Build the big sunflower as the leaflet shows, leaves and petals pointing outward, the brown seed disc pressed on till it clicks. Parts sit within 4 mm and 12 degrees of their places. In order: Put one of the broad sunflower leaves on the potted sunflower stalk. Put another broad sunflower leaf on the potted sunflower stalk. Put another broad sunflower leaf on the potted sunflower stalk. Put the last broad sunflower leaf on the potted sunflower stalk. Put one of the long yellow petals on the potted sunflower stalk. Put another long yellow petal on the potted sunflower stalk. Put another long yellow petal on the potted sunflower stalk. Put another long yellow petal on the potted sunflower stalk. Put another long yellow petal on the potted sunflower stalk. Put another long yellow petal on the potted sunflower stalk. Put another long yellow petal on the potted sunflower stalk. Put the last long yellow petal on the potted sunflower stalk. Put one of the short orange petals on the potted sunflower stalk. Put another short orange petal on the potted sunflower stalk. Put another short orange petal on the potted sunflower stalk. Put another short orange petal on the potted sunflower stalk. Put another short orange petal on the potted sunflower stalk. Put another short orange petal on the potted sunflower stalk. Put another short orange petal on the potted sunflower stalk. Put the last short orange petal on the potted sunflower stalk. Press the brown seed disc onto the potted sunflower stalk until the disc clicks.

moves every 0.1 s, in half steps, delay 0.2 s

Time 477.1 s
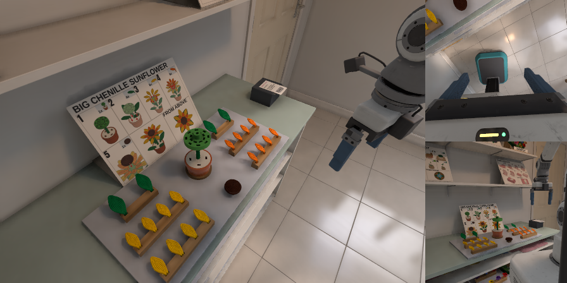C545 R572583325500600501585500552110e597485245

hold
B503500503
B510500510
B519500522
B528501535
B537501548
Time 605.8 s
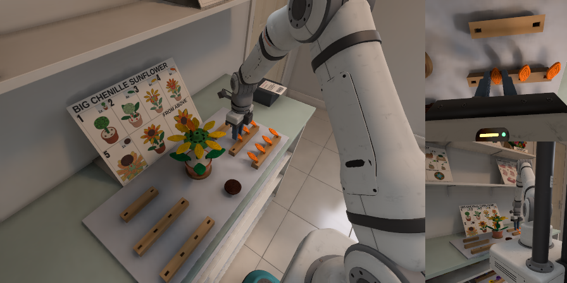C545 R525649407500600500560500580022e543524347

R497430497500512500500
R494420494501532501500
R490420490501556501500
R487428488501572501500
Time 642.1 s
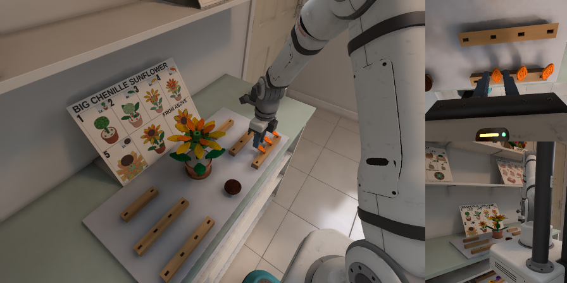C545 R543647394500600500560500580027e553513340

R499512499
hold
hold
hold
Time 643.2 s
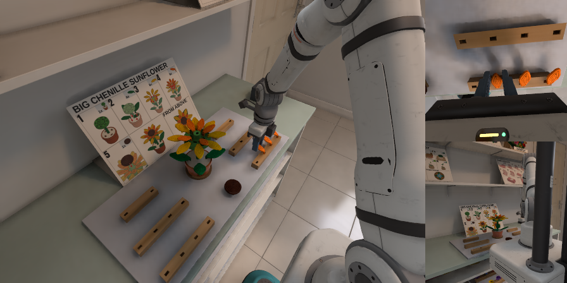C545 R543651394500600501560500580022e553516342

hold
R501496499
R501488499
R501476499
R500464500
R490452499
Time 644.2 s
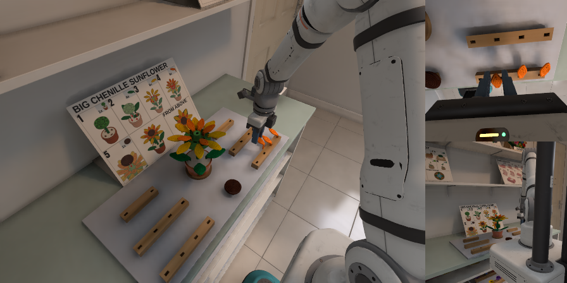C545 R540639393500600501560500580022e553510336

R405410475502478504500
R402414475502476504500
R400418474502476504500
R396422473502474507500
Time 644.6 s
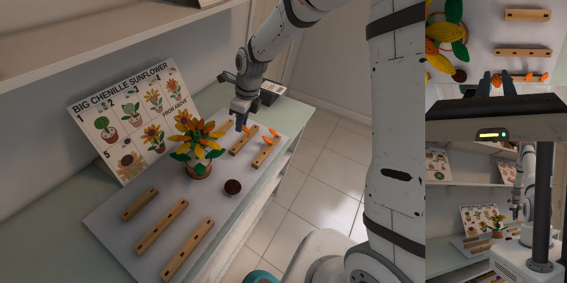C545 R522620388498600502549499587022e548502323

R392426471502474507500
R388438473502476507500
R383452472502480504500
R392478471502486504500
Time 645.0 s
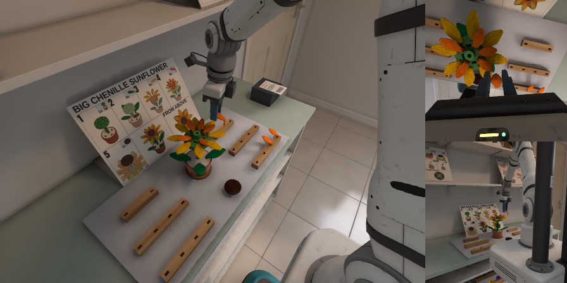C545 R500604382494600503533499594022e543497313

R410512475500492503500
R439538483
R466550492499498501500
R487542496
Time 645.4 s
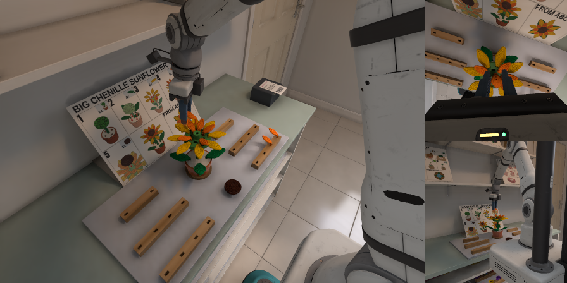C545 R479602377492600503524499597022e535499311

R499524499
R501508499
R503502500
hold
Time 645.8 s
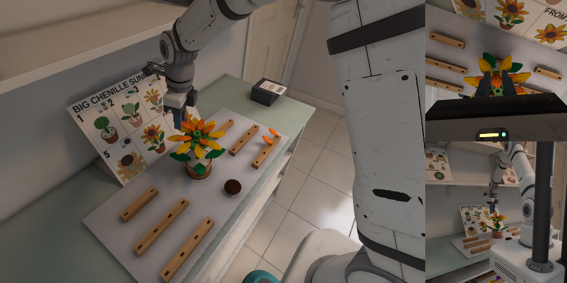C545 R476609376491600502524500597022e531502314

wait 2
R499502499
R497506500500502497500
R499510499498502496500
R499512499
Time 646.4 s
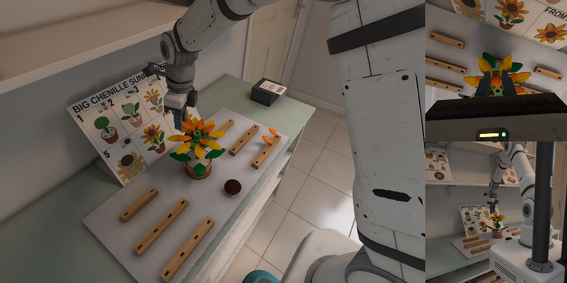C545 R476610376491600502524500597022e531502314

R501510499
R501508501
R501506501
R500506500
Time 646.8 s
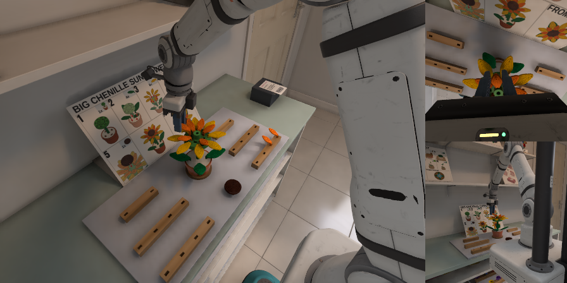C545 R476612376493600502524500597022e529503315

R500508497
R499508499
R500510500
R500510500
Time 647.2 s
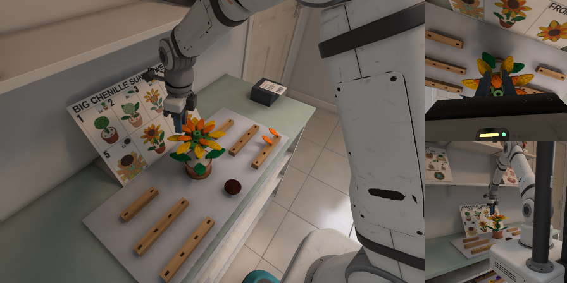C545 R476613376493600502524500597022e529503315

hold
R500502500
hold
hold
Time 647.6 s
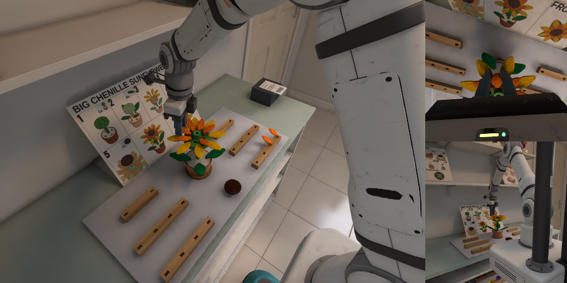C545 R476615376493600502524500597022e529504316

R500500500500500500510
R500498500500500500505
hold
hold
R500498500
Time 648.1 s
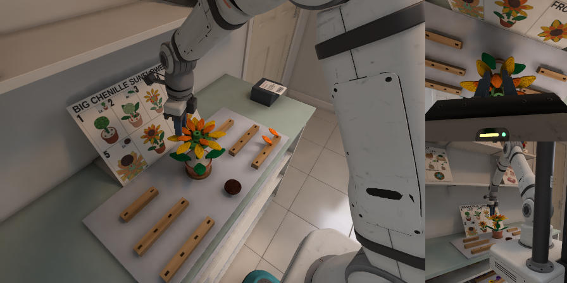C545 R476615376493600502524500597028e529504316

R500490500
R500480500
R500468500
R503460503
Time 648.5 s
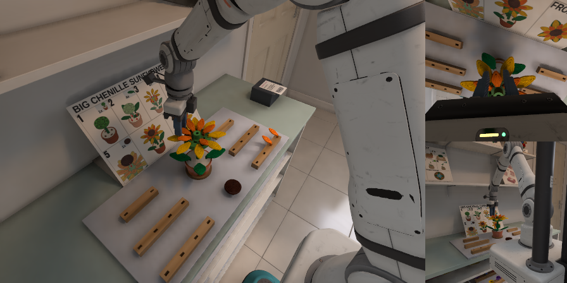C545 R476614376493600502524500597027e529504316

R514454505
R533454512
R563472524499504499500
R589496535500508497500
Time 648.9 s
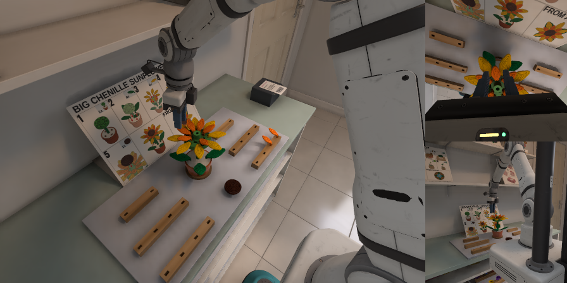C545 R477607376493600502525500597027e532501313

R603522540500514497500
R607536541500520497500
R608546540498522496500
R606550540498522496500
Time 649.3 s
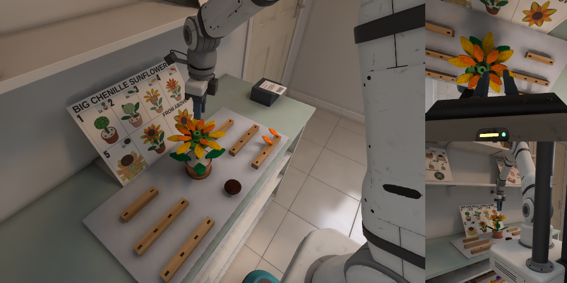C545 R493605383494600502530500595027e539499314

R604554539498522496500
R601558539498522496500
R598562536498522496500
R597564537498520496500
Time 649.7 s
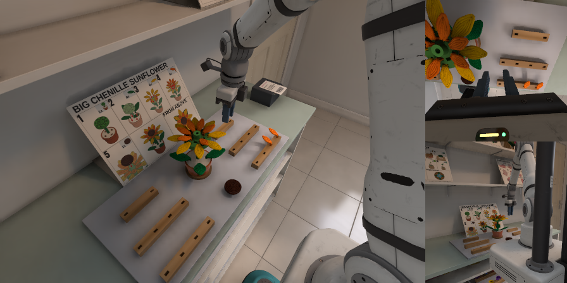C545 R515615391496600501545500590027e545501322

R596568536498518496500
R593570533500514497500
R581570531500508497500
R567566525501504499500
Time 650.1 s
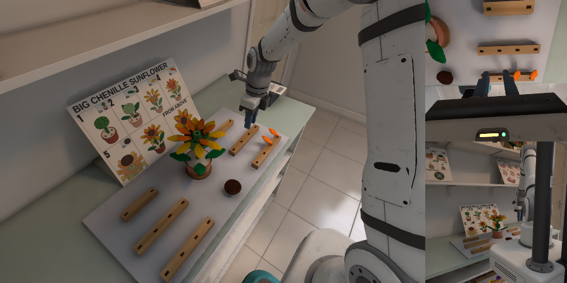C545 R536628399499600500557501582027e552507333

R546554516
R527540509
R511522503
R503510500
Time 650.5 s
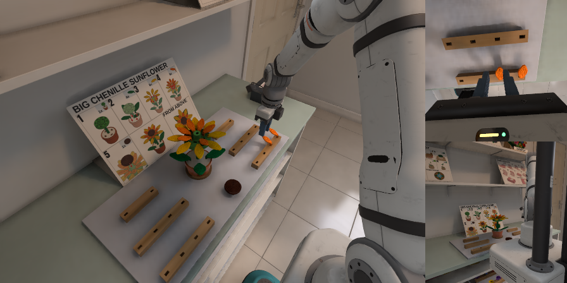C545 R550642404500600500561500580027e558515342

R500502500
hold
hold
R500502500500500500505
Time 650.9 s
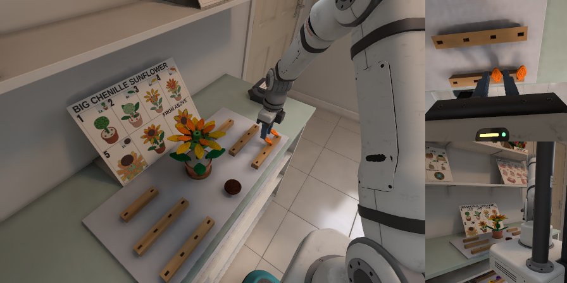C545 R551645405500600501560500580027e558517344

R499512499
R499524499
R500528500
R500522500
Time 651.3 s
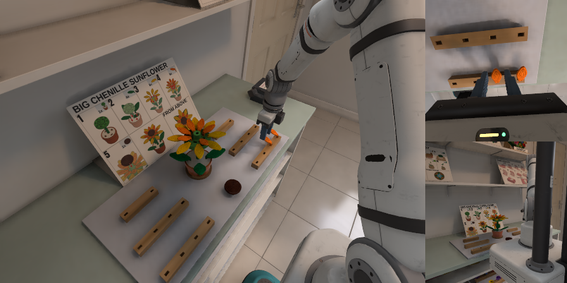C545 R551647405500600500560500580032e558518344

hold
R500504500
R500500500
hold
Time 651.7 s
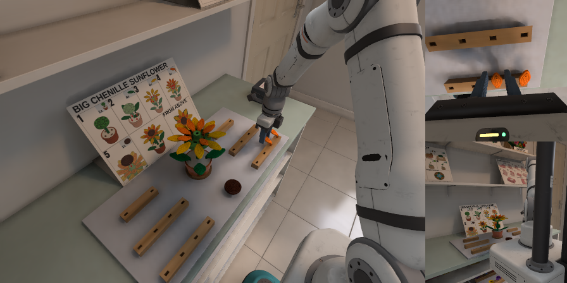C545 R551651405500600500560500580032e558520347

R500498500499500499469
hold
R500500500
hold
hold
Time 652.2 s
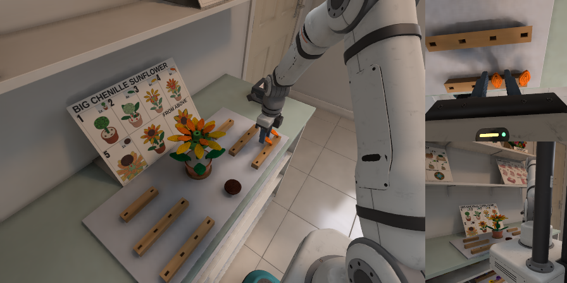C545 R551651405501600500560500580027e558520347

hold
hold
R500492500
R500482500
R500470500
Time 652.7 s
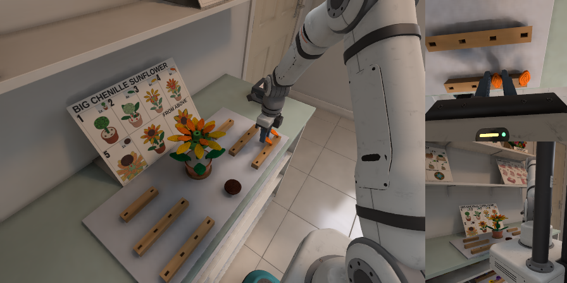C545 R551650405501600500560500580022e558520347

R499458499
R493438496500496500500
R483420489499490501500
R466408478500470503500
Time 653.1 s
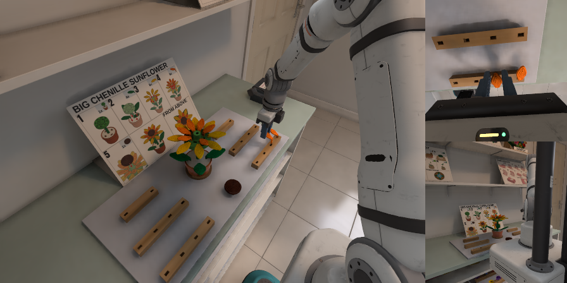C545 R551643405501600500560500580022e558517344

R451408467500450503500
R443420462500434503500
R438436460500426503500
R437446459500422506500
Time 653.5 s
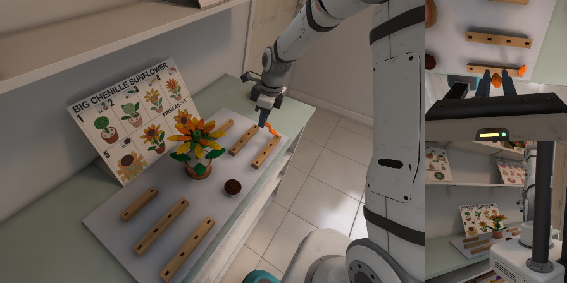C545 R543625400499600500538500593022e556507333

R435452458500420506500
R432456455499420504500
R430460455499420504500
R428464451499422504500
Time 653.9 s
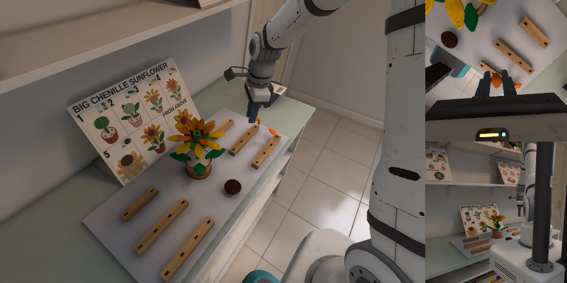C545 R530614391497600500482500598022e552500322

R428468451499422504500
R427472449496422504500
R424476449496422504500
R420480445497424503500
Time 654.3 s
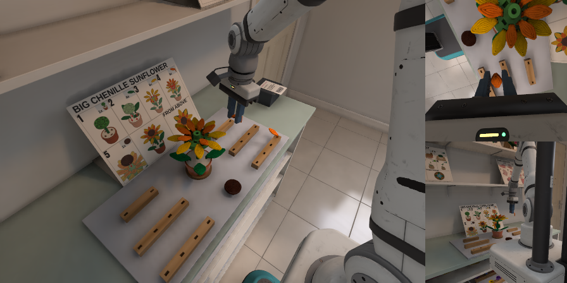C545 R515607381496600497432499574022e548496313

R415486438497432503500
R411498437496452502500
R412512441497474500500
R434526456499490501500
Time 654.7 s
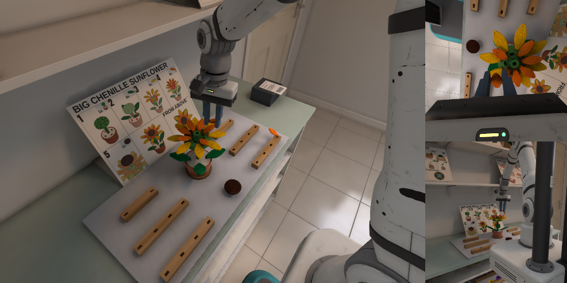C545 R498603369497600493405499531022e543495308

R460532473
R486526489
R496514496
R500504500
